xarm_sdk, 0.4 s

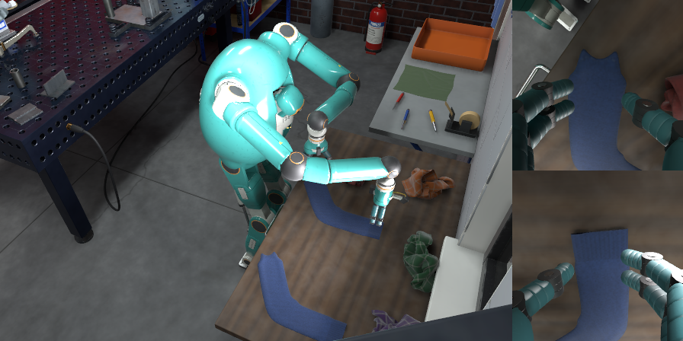R 576 -240 859, 1 0 -100, -1 -100 0, 46, tips 0 -32 146, 12 30 147, -12 31 147. L 288 -93 857, 0 1 -100, 82 57 1, 46, tips 0 32 145, 12 -31 147, -12 -31 147. Base. Camera 650 -1306 2078, -33 64 -70, 91 42 -4
right.set_servo_cartesian([576.2, -239.6, 859.1, -180.0, -0.4, -0.5])
right.set_gripper_position(309)
right.move_thumb(0.0, -32.1, 145.5)
right.move_index(11.5, 30.4, 146.8)
right.move_middle(-11.5, 31.1, 147.1)
left.set_servo_cartesian([288.4, -92.8, 856.7, 179.7, -0.3, 124.6])
left.set_gripper_position(312)
left.move_thumb(0.0, 32.5, 145.1)
left.move_index(11.5, -31.1, 146.6)
left.move_middle(-11.5, -30.8, 146.6)
base.move(0.0, 0.0, 0.0)

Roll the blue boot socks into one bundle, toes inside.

right.set_servo_cartesian([574.7, -240.5, 816.9, -180.0, -0.4, -0.4])
right.set_gripper_position(311)
right.move_thumb(0.0, -32.4, 145.6)
right.move_index(11.5, 30.8, 146.9)
right.move_middle(-11.5, 31.5, 147.1)
left.set_servo_cartesian([293.4, -96.0, 815.1, 180.0, 0.1, 124.6])
left.move_thumb(0.0, 32.6, 145.0)
left.move_index(11.5, -31.0, 147.1)
left.move_middle(-11.5, -31.1, 147.1)
